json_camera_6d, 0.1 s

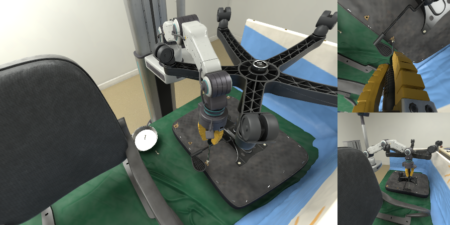R 158 98 625, 10 72 69, 99 -5 -10, 16. Camera 1549, -9 -67 -74
{"arm": {"position": [0.158, 0.098, 0.625], "rotation": [0.037, -0.693, 0.720, 0.994, -0.049, -0.099], "gripper": 0.016}}

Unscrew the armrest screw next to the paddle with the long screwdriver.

{"arm": {"position": [0.157, 0.098, 0.625], "rotation": [0.068, -0.693, 0.717, 0.992, -0.029, -0.122], "gripper": 0.004}}
